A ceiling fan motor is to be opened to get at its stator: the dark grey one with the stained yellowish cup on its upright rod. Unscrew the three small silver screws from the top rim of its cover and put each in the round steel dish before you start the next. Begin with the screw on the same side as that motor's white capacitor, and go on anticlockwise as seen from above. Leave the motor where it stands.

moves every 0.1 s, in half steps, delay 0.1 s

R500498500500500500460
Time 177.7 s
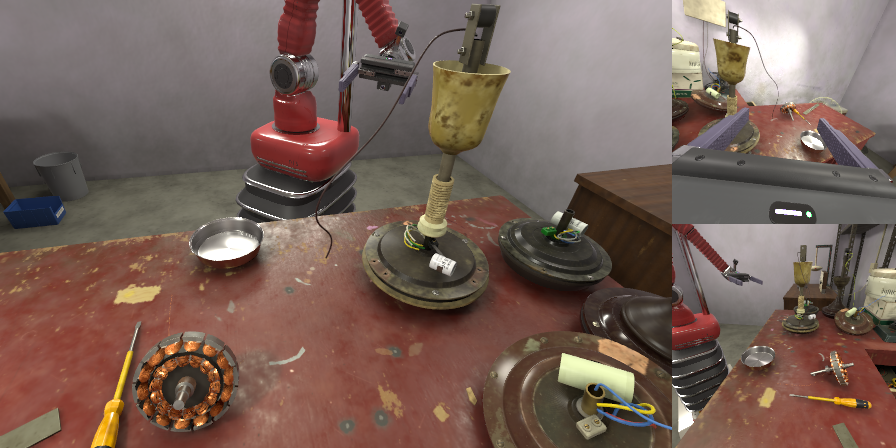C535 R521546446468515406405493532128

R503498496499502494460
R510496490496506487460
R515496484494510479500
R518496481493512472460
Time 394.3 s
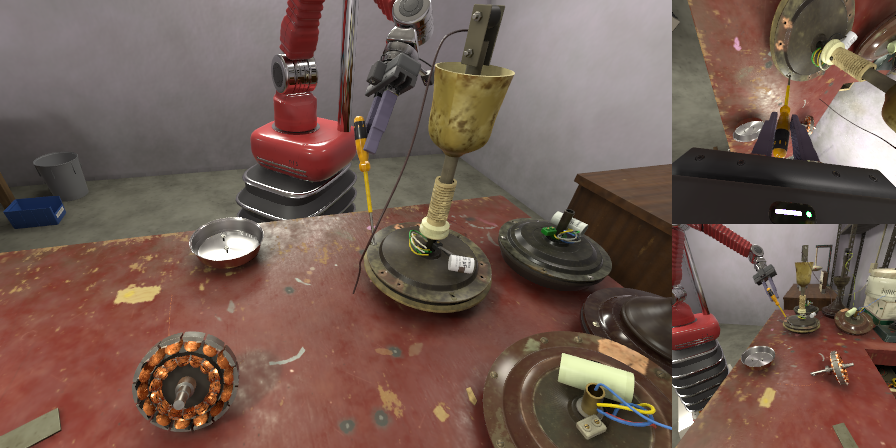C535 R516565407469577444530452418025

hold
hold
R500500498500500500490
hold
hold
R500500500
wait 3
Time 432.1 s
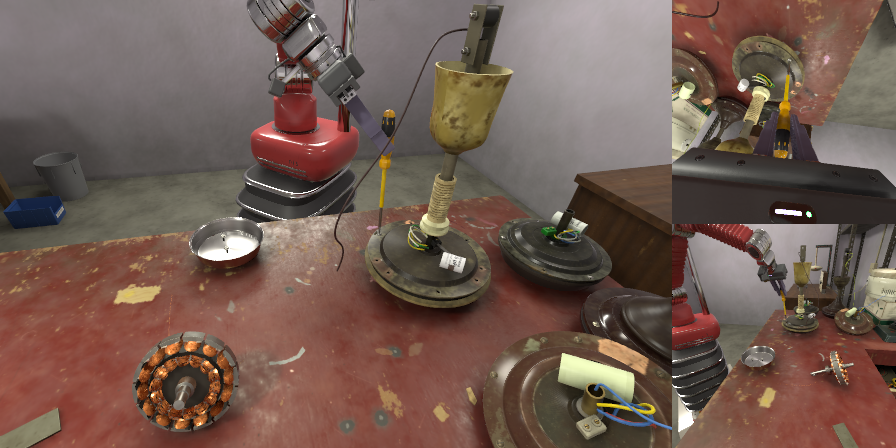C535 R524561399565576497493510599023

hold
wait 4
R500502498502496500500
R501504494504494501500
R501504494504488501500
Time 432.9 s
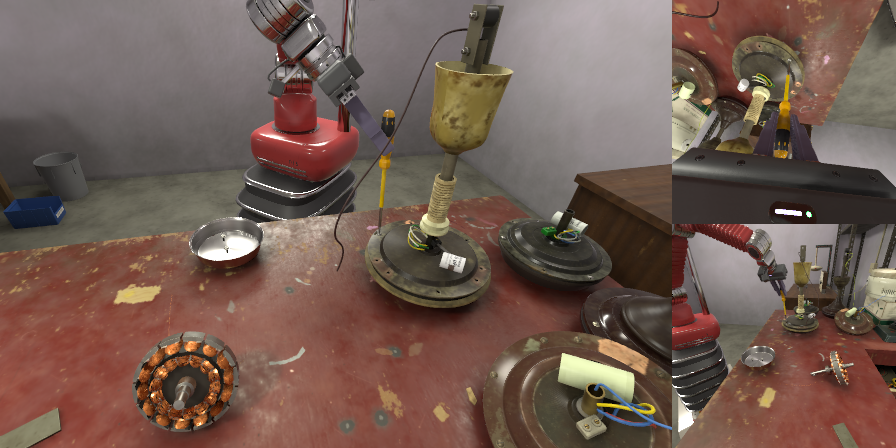C535 R524561399565576499491509599023

R503506496504484501500
R500506502502478500500
R499506506500472500500
R496506511500464500500
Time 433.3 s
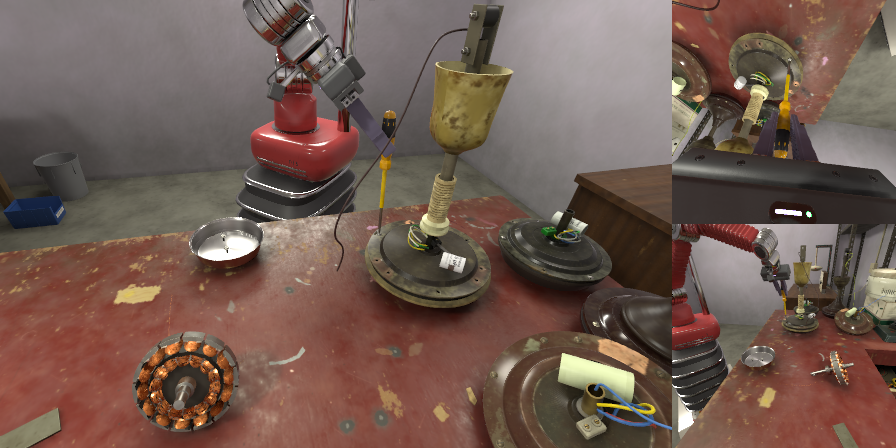C535 R524561398565576507481508598023

R494506513498460500500
R491506515496458499500
R489506514496460499500
R494506511498470500500
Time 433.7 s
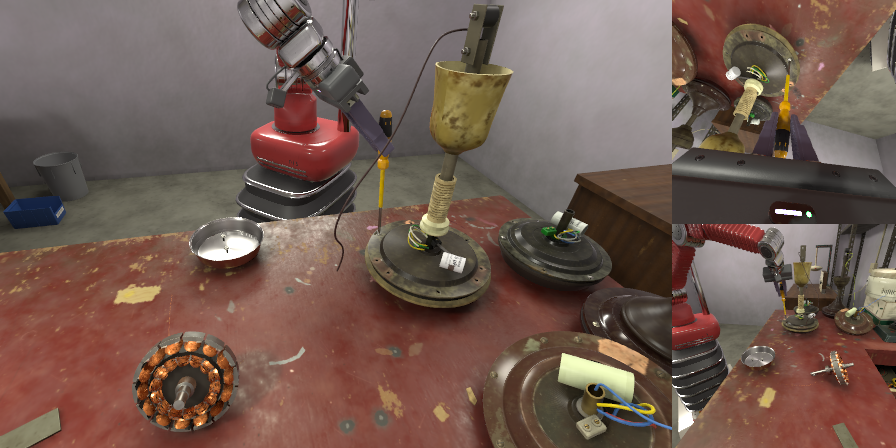C535 R523561399563576517463510592023

hold
hold
hold
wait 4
R495506507500482500500
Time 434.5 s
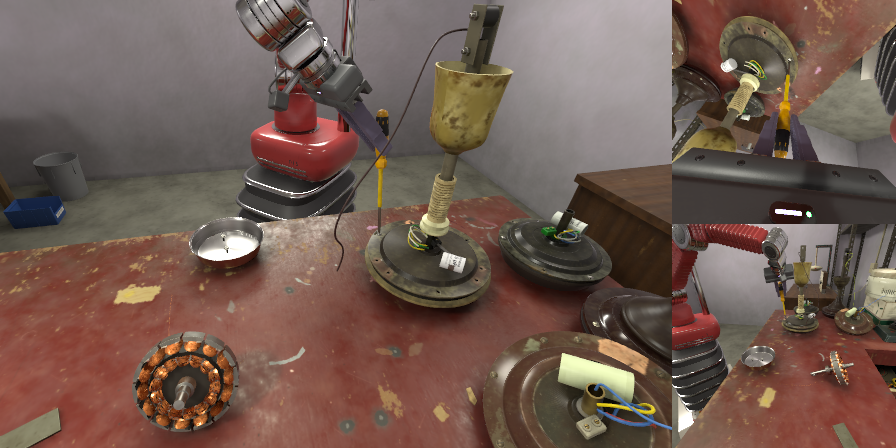C535 R522561400561576522453512588023

R488508510496468497500
R482508511493460495500
R480508513493460495500
R478508510493462495500
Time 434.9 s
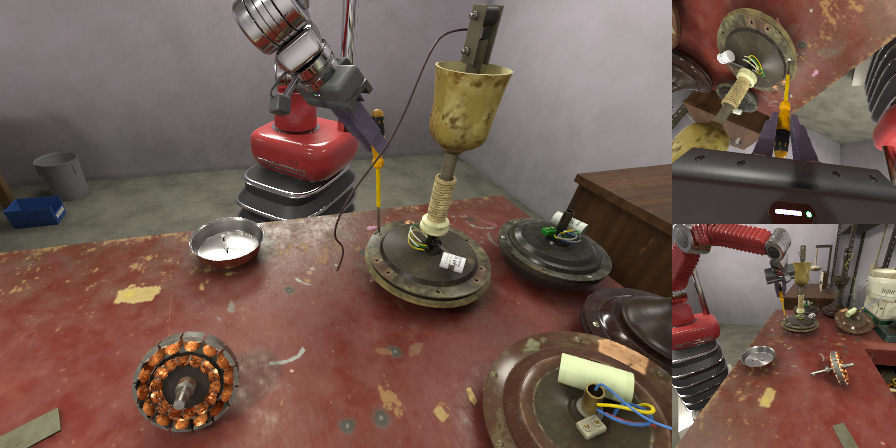C535 R520561401559575530438518576023

R479508506493464495500
R479508504493468493500
R481506505493476493500
R489502504495492495500
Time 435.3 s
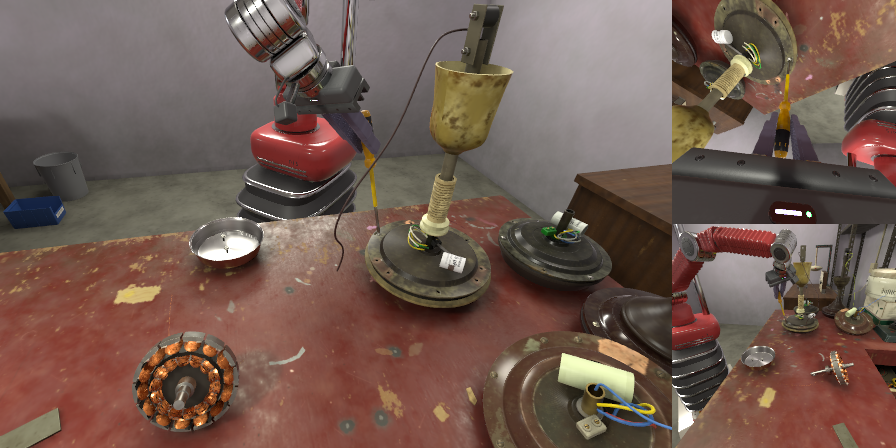C535 R515562402555574540423526559023

R501498504498508500500
R506492503500510502500
R504486501
R500480500500502500500
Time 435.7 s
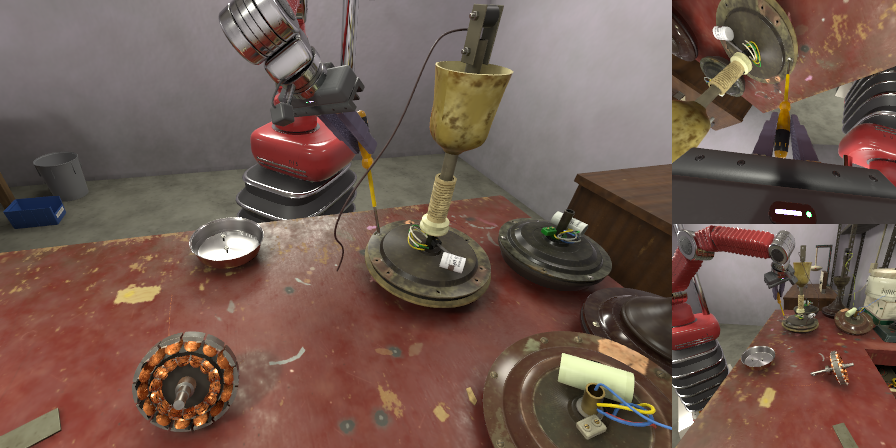C535 R515562403556574538425527560023

R500478502500504500500
R500484502
hold
R502496500
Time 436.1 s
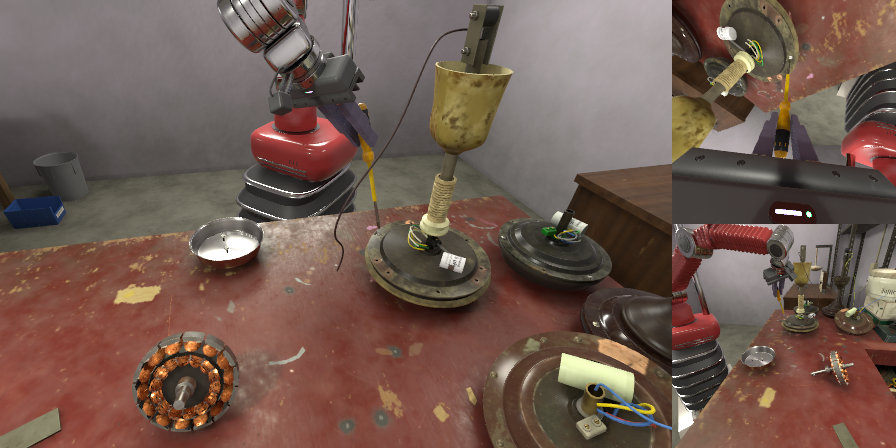C535 R515559403557574536426527561023

hold
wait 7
R492486511504504503500
R484476520508510503500
R487482516513518506500
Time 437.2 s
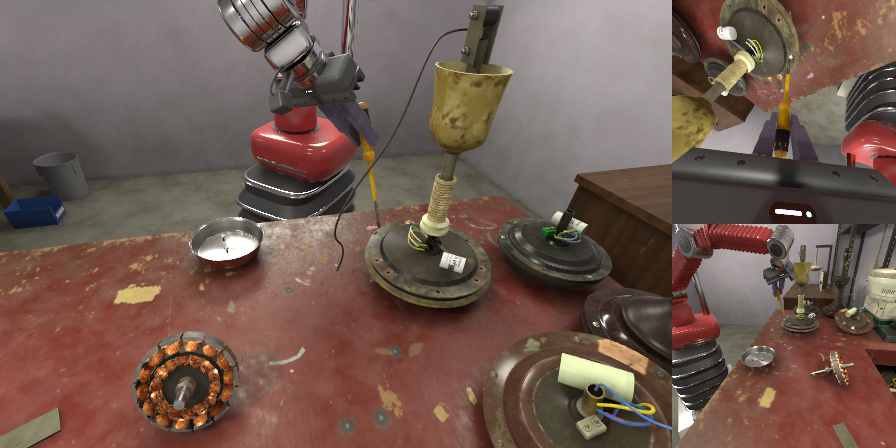C535 R515558403557574537426526562023

R497502508519524509500
R502516502522528512500
R502518500522530512500
R502516500522532512500
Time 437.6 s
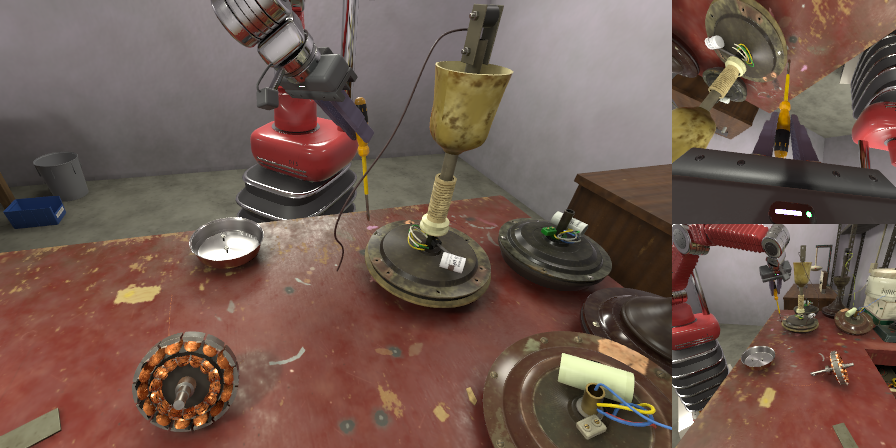C535 R513558405558573536436514575023

R504516501522532512500
R504516501522530512500
R502518500524530512500
R502518500524530512500
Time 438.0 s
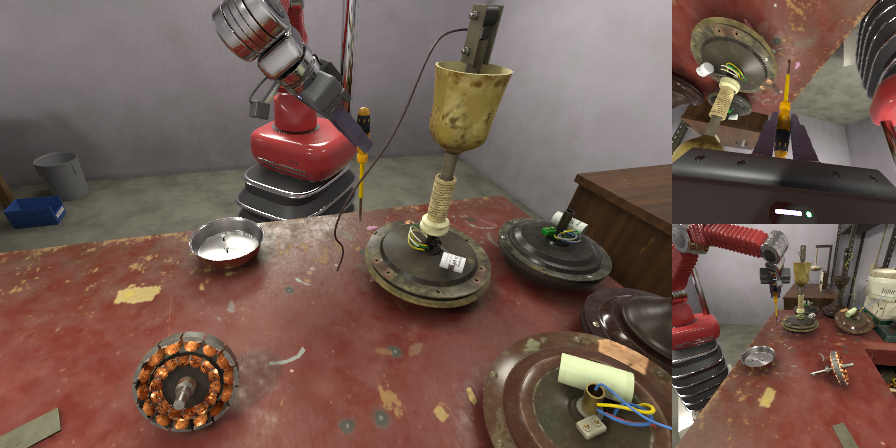C535 R514562405560572535456494590023

R502518502524530512500
R502518502524530512500
R502518502524530512500
R502518502524530512500
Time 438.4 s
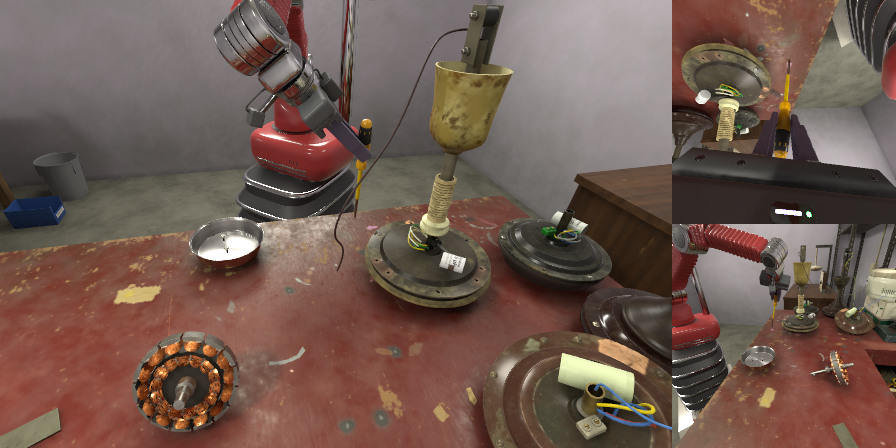C535 R514566406561571534475477594023

R502516502522530512500
R500516502522530512500
R501516504525530510500
R502516502525530510500
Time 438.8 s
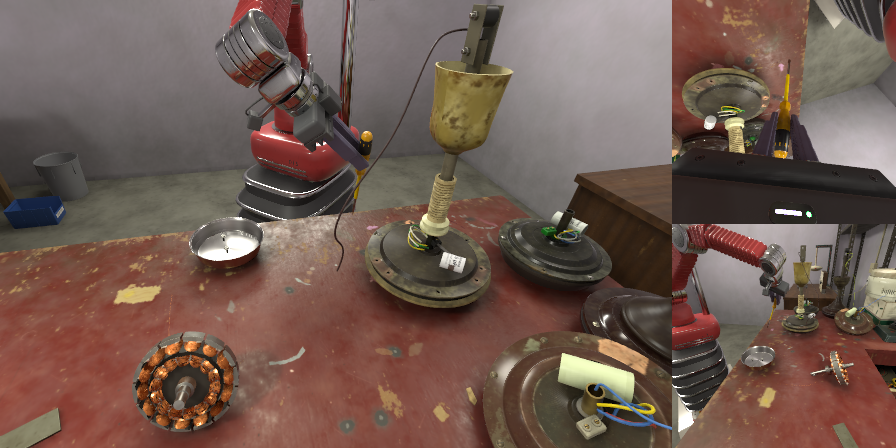C535 R515571406563571532501458591023

R501518504525530510500
R501516504524530512500
R501518504524530512500
R501516504524530512500
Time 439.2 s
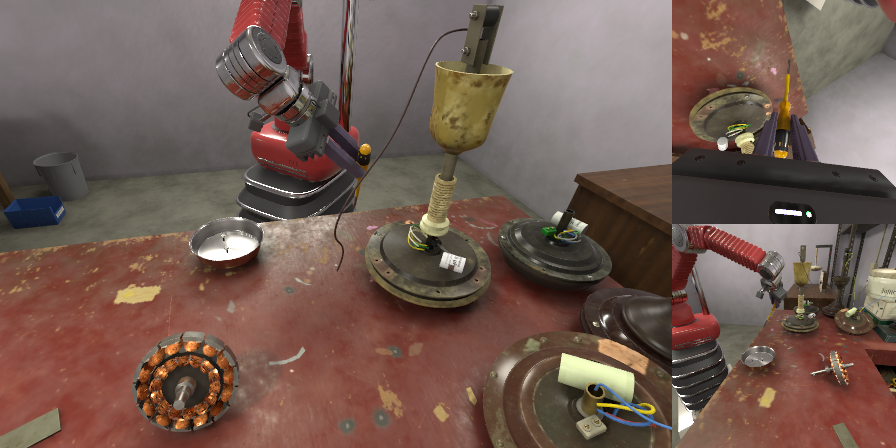C535 R515575407564570531523444579023

R499518504527530511500
R499516504527530511500
R501518506525528510500
R501516506525528510500
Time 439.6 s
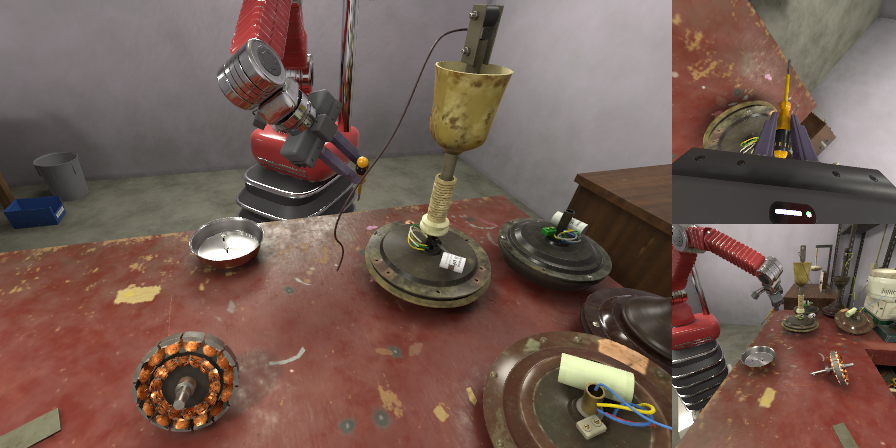C535 R515579408565570530543433561023

R501516504525530510500
R501518506527530511500
R501518506525530510500
R499518506527528511500
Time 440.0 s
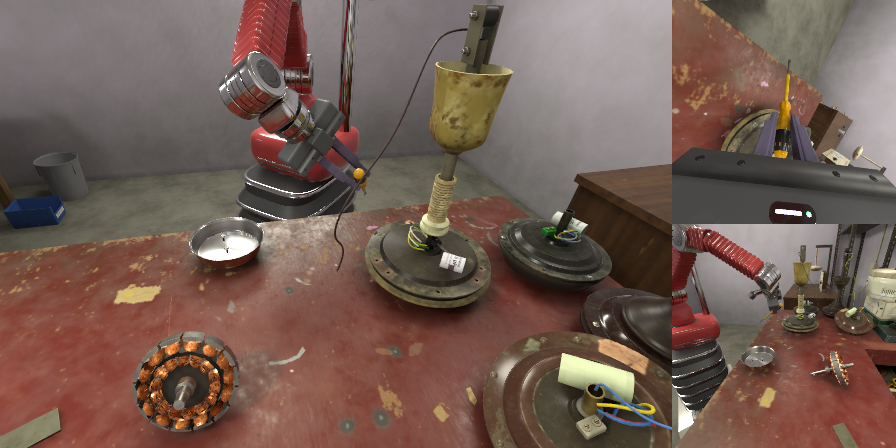C535 R515583409566569529559428537023

R499516506527528511500
R499518506527528511500
R499518508525530510500
R499516508525530510500
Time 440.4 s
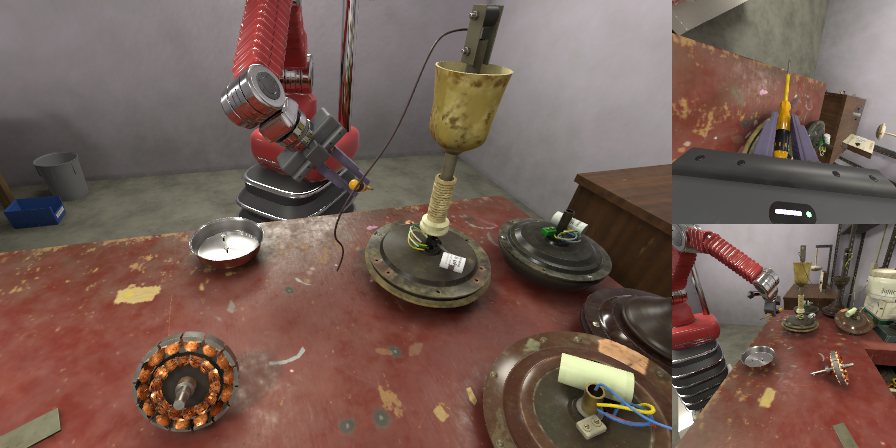C535 R515587410567569528569429511023

R499516508525530510500
R499516506527528511500
R499518508527528511500
R499518508527528511500
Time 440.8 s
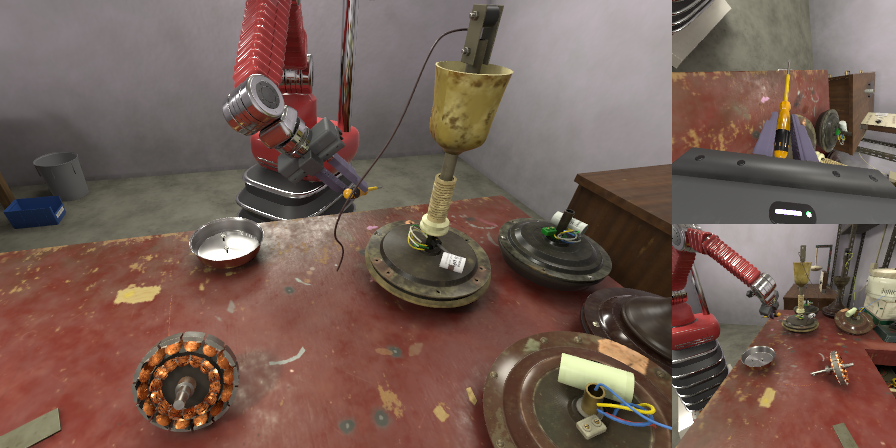C535 R515591411567569526574435483023

R501516508527530511500
R498516510527530511500
R498518510525530510500
R498518510525528508500
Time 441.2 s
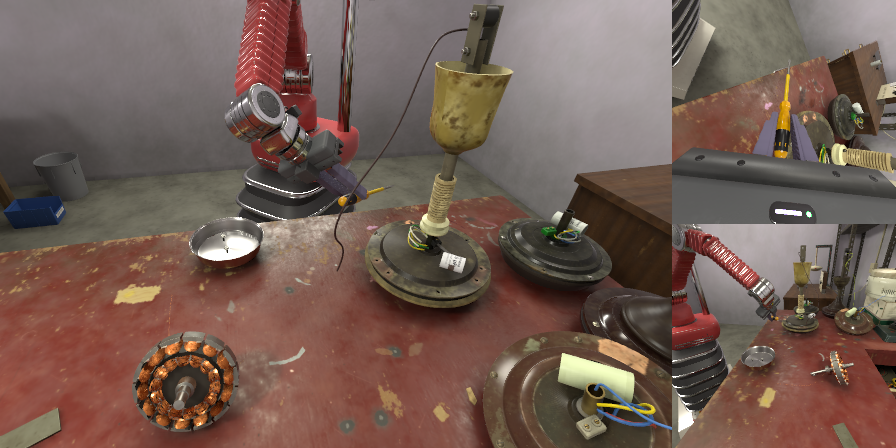C535 R514595413568569525572446456023

R498516510527528509500
R496516510527528511500
R498516510527530511500
R498516510527530511500
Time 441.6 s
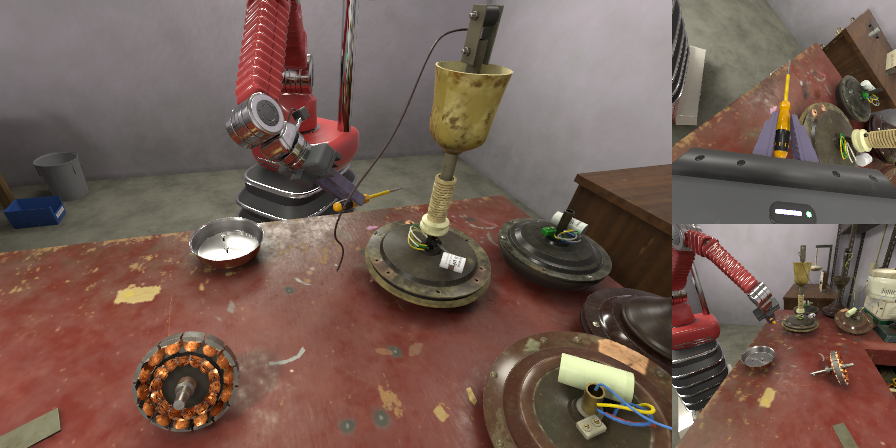C535 R514599415568569524564461434023

R498518510527530509500
R498516510525528508500
R498516512525528508500
R496516511527528511500
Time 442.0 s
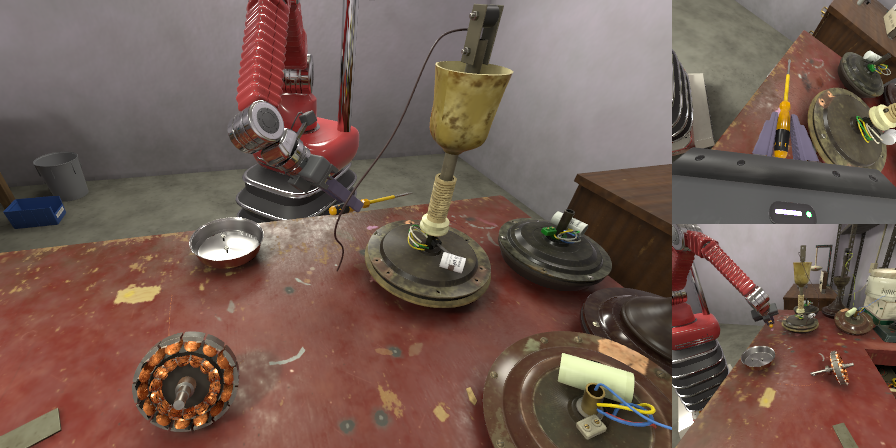C535 R514603417568569522550478416023

R496520511527528511500
R498534510523524508500
R499546508517520505500
R499548504
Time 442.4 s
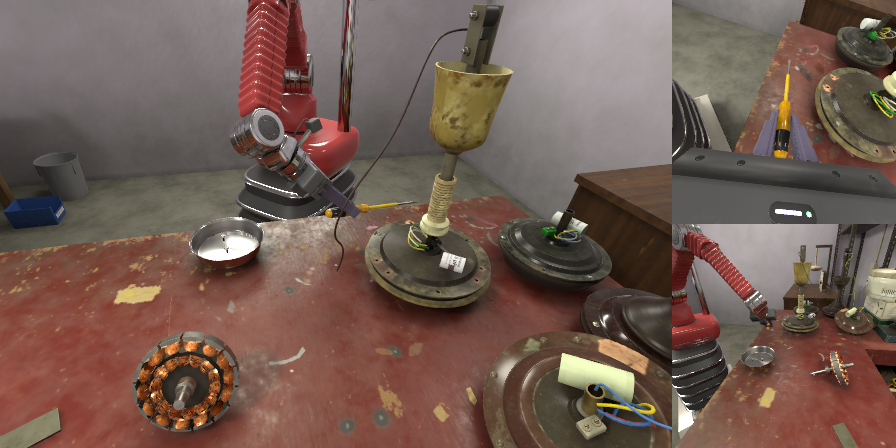C535 R513609419568570522534496406023

R500540502502504502500
R500528502
R500516500
hold
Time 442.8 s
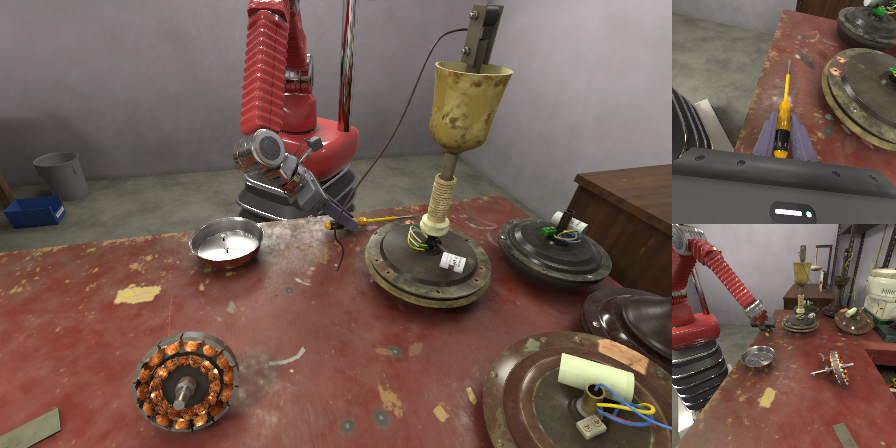C535 R513617419568570521531499405023

R500500500
hold
hold
R500498502500500500513
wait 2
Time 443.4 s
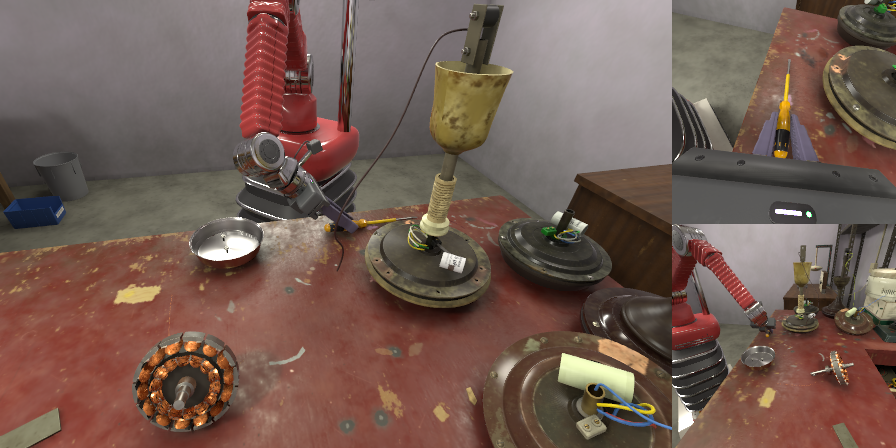C535 R513618419568570521531499405023

hold
hold
hold
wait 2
R500472500
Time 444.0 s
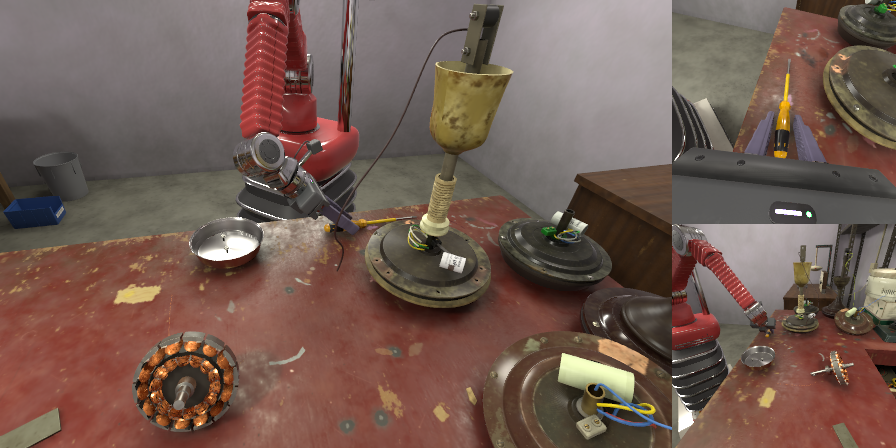C535 R513618419568570521531499405036

R500448498500500502494
R499434492491496505500
R500440486485492507464
R500450478479490515500
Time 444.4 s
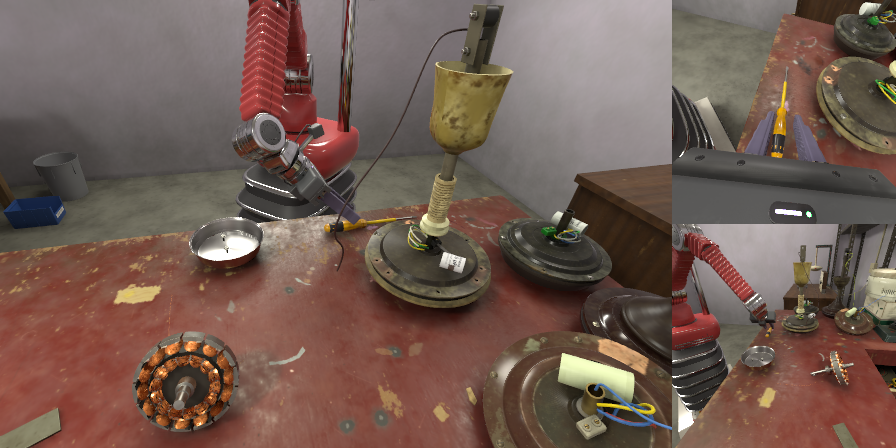C535 R513607418566573519533495406033

R499462471478486521500
R499466471479484525500
R499464473481484527500
R499460482485482528500
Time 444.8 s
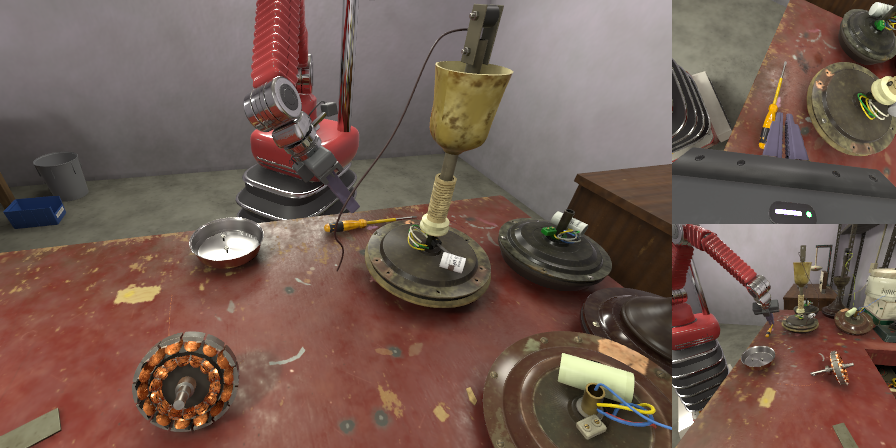C535 R512600412551585514544488411000

R498462487487482528500
R498468489489480529500
R496474489489480529500
R498484486489480529500
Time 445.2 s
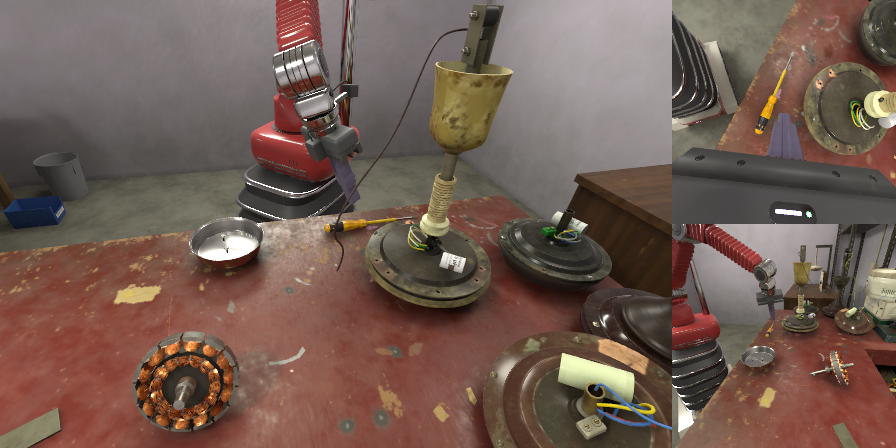C535 R512593409531594512558491419000

R501490480487478526500
R505498470486476524500
R508506463486474522500
R515512460484474520500
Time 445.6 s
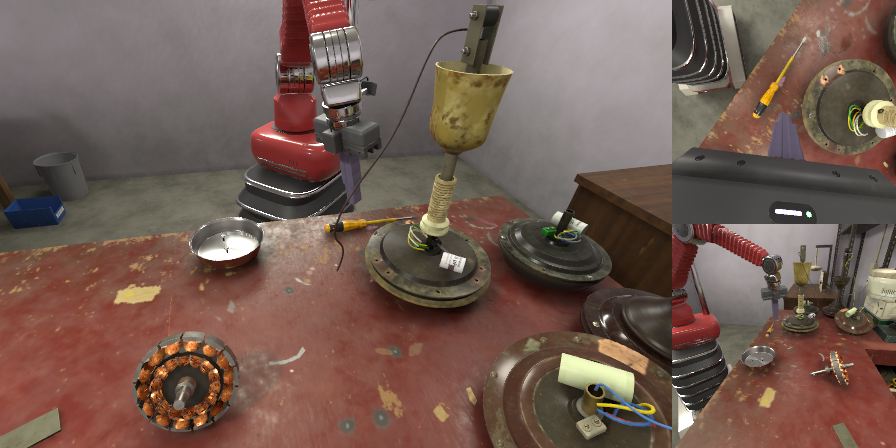C535 R513593403513599506572495431000

R520516457483474517500
R526520456485476514500
R530526456488480510500
R530530467493488505500
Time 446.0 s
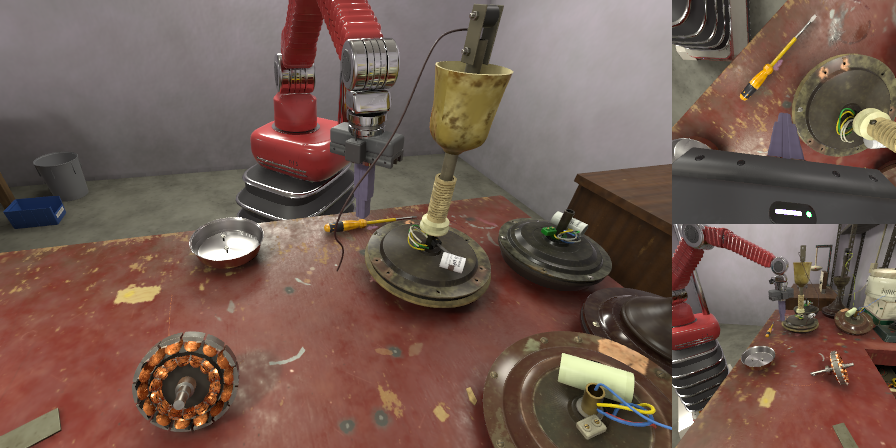C535 R517597394502600498583497444000

R530528477
R518516487498498500500
hold
R500498500
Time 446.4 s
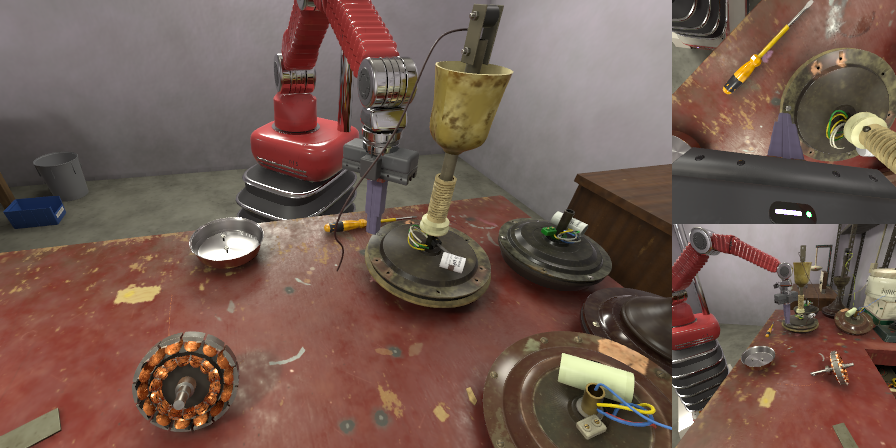C535 R522601391502600497585497447000

hold
hold
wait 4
R503504507
R506510513
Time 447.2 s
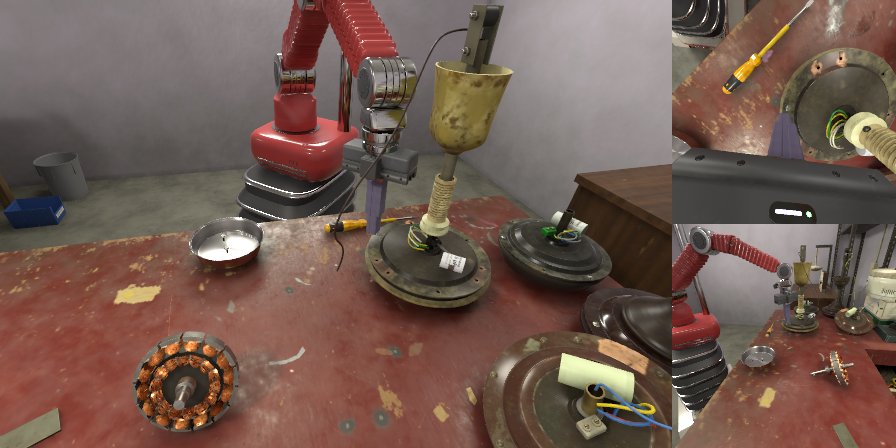C535 R521601391502600497584496447000

R506510511
R504506503
hold
hold
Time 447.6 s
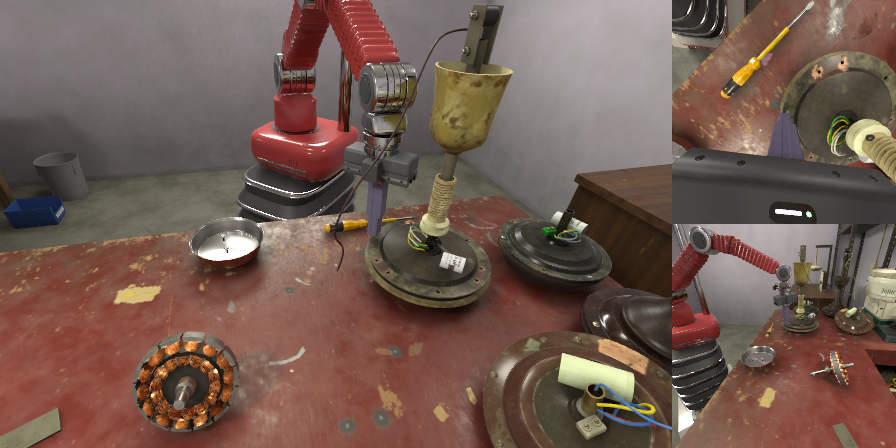C535 R522604393502600497584496447000

hold
R500498500
R500500500
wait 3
R500500500
hold
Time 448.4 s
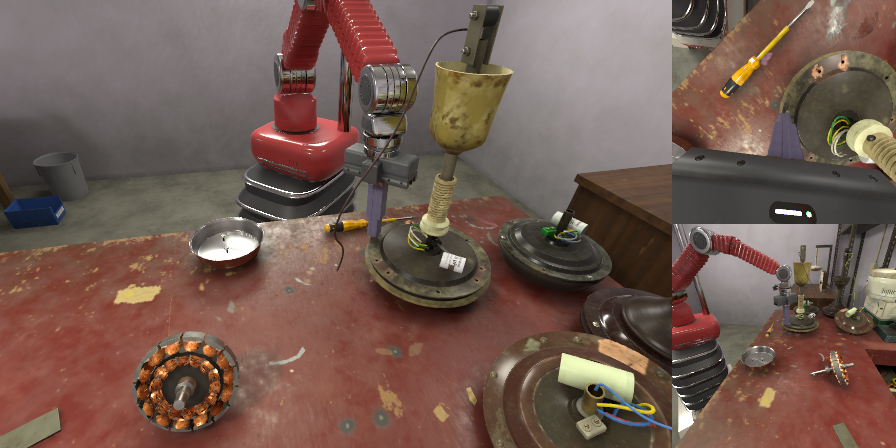C535 R522604392502600497584496447000

R500500500
hold
hold
R500500500
hold
R500502500
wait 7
R500496500
R499492504
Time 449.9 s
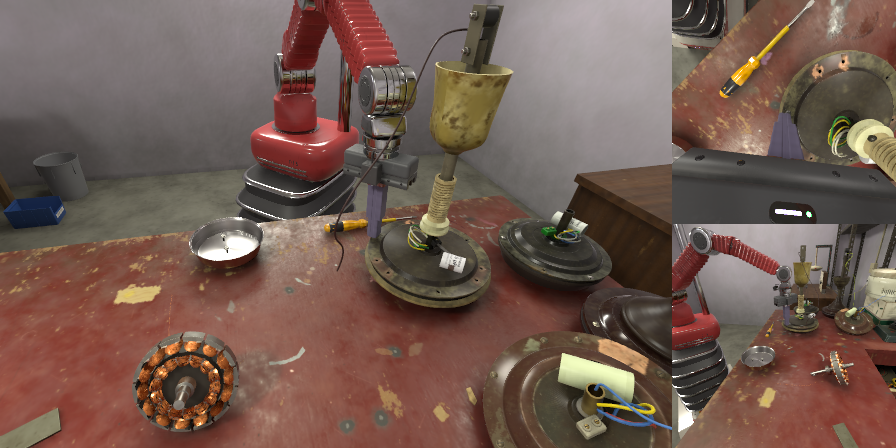C535 R522604392502600497584496447000

R500490524
R501494543
R502502535
R502510514
